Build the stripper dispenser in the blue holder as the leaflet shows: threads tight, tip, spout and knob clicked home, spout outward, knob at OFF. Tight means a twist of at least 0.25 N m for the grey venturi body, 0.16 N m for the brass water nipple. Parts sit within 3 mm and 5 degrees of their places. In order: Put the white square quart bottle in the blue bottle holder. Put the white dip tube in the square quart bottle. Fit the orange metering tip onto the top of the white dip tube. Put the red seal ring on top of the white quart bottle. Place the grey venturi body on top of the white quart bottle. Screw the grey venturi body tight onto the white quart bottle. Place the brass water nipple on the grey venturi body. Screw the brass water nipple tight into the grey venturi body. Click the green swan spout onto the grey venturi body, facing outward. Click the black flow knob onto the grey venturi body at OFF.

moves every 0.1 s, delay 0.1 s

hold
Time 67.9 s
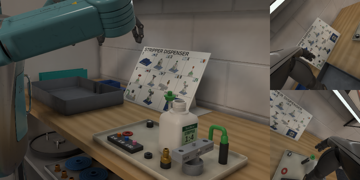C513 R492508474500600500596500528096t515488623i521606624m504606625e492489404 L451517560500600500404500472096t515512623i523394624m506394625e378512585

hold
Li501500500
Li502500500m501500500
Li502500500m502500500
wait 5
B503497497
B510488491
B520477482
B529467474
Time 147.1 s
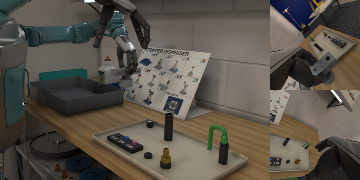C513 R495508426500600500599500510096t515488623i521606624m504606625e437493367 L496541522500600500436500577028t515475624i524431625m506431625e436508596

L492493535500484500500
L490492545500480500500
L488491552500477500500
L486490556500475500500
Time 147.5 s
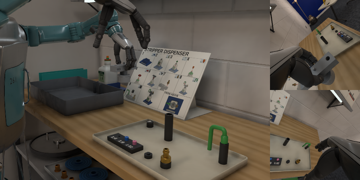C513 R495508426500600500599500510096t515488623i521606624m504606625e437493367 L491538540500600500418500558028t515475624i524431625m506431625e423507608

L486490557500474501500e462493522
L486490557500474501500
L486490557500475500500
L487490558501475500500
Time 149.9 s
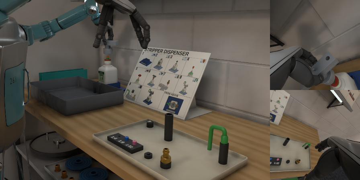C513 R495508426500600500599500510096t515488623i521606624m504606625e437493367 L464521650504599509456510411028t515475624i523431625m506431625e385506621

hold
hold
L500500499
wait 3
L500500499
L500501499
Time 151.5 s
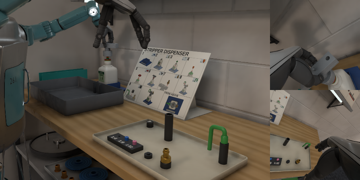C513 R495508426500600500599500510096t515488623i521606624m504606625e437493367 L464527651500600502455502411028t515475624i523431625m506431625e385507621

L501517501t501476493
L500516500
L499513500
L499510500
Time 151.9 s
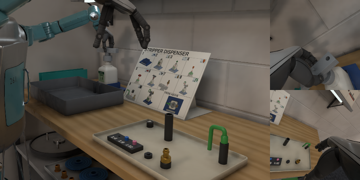C513 R495508426500600500599500510096t515488623i521606624m504606625e437493367 L464533651499600500455500411028t515475624i523431625m506431625e384508621

L500506500
L501503500
L500502500
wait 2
L501502500500507500500
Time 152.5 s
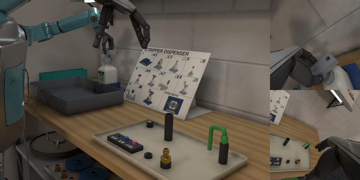C513 R495508426500600500599500510096t515488623i521606624m504606625e437493367 L464535651500600501455500411028t515475624i523431625m506431625e383508621

L501501500500515500500
L501501500499527500500
L501502500499538500500
L500502500499545500500
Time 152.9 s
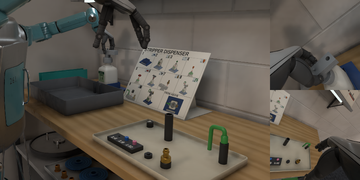C513 R495508426500600500599500510096t515488623i521606624m504606625e437493367 L465535651500600500437500422028t515475624i523431625m506432625e380508621

L500502500500547500500
L500502500500547500500
L501502500499548499500
L501502500499547499500
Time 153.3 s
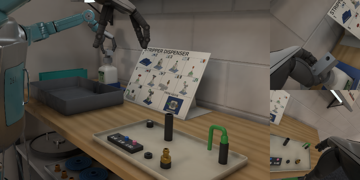C513 R495508426500600500599500510096t515488623i521606624m504606625e437493367 L465535651499600500401499485028t515475624i523431625m506432625e380508621

L500501500500543500500
L500501500500533500500
L501501500500523500500
L500501500500512500500
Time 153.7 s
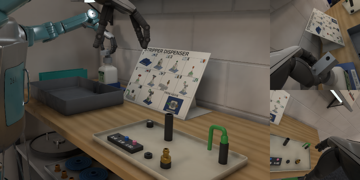C513 R495508426500600500599500510096t515488623i521606624m504606625e437493367 L465535651500600499408501539028t515475624i523431625m506432625e393507620

hold
hold
L500502500500502500500t502482495i499509498m500509497
L500501500500504500500t500494499i500503499m500503499
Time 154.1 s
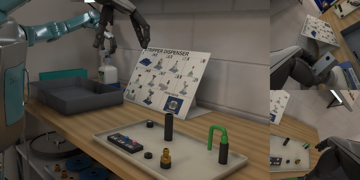C513 R495508426500600500599500510096t515488623i521606624m504606625e437493367 L465535651500600500411501545028t515475624i523431625m506432625e395507619

Lt500501500i500499500m500499500
L501499500t500501500i500499500m500499500e501496500
L500493500t500501500i500498500m500498500
L500487500500499500500t500501500i500498500m500498500
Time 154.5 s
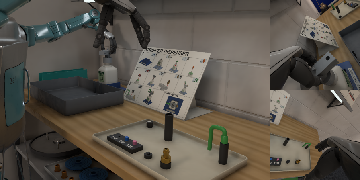C513 R495508426500600500599500510096t515488623i521606624m504606625e437493367 L465535651500600500412500548033t515477625i523430625m506430625e396506619

L500484499500494500500t500506500i500495500m500494500
L500485500500487500500t500508500i500494500m500493500
L500491501500472500500t500506500m500495500
L500496501500458500500t500502500
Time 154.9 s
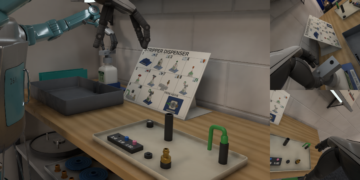C513 R495508426500600500599500510096t515488623i521606624m504606625e437493367 L465529650500600500408500540042t515482625i524425625m507425626e395505619

L499500500500450500500
L500500499500447500500t500499500
L501500499500445499500
L501500500500445499500
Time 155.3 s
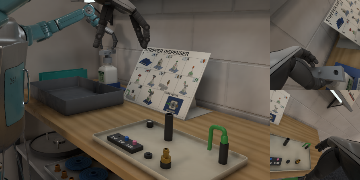C513 R495508426500600500599500510096t515488623i521606624m504606625e437493367 L465528651499600500407499464046t515484625i523423625m507423626e379507621

L500500501500444499500
L500500501500444500500
L500500500500444500500e536497497
L500500500500446500500
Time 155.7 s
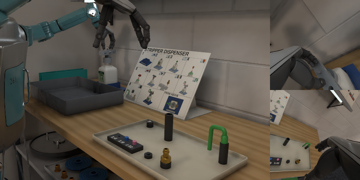C513 R495508426500600500599500510096t515488623i521606624m504606625e437493367 L465528651500600500453500412046t515484625i523423625m507423626e385507621

L500499500500457500500
L500501499500469501500
L500502499500476501500e520489495
L500501499500478501500e516480494
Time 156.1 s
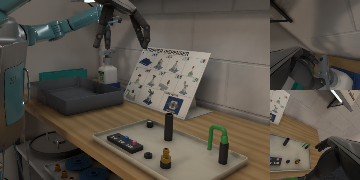C513 R495508426500600500599500510096t515488623i521606624m504606625e437493367 L465528651501600500518500402046t515484625i524423625m507423626e401505618

L500499500500476501500
L500500499499472500500
L499501500500468500500
L499499501500467500500e528470480
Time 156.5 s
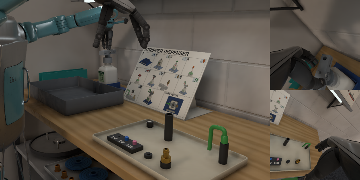C513 R495508426500600500599500510096t515488623i521606624m504606625e437492367 L465529651501600499554499416046t515484625i524423625m507423626e410494613

L499501501500466501500e534477474
L499502501501466501500e539488471
L500507500501476500500
L500514500501489500500
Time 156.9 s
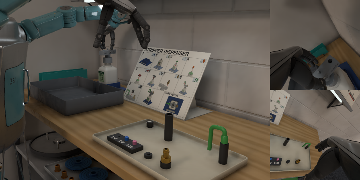C513 R495508426500600500599500510096t515488623i521606624m504606625e437493367 L464529651500600500587500450046t515484625i524423625m507423626e424488603

L499516500500497500500
L500512500
L500507500
hold
